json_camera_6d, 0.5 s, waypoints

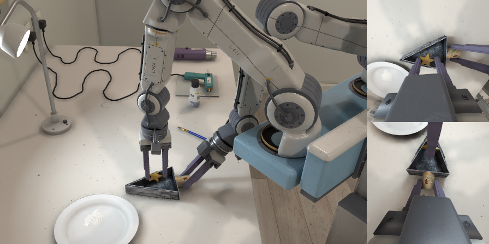R 6 168 1173, -64 70 32, -21 -56 80, 30. L -76 144 1135, -1 82 57, 98 -10 17, 37. Camera 824, 1 -82 -57
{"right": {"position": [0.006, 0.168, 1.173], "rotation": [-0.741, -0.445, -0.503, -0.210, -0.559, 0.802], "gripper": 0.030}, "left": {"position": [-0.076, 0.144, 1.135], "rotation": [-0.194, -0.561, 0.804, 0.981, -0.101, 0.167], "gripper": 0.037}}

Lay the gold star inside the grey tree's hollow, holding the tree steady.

{"right": {"position": [0.006, 0.168, 1.173], "rotation": [-0.742, -0.444, -0.503, -0.209, -0.559, 0.802], "gripper": 0.020}, "left": {"position": [-0.066, 0.174, 1.159], "rotation": [-0.194, -0.561, 0.805, 0.981, -0.100, 0.166], "gripper": 0.033}}
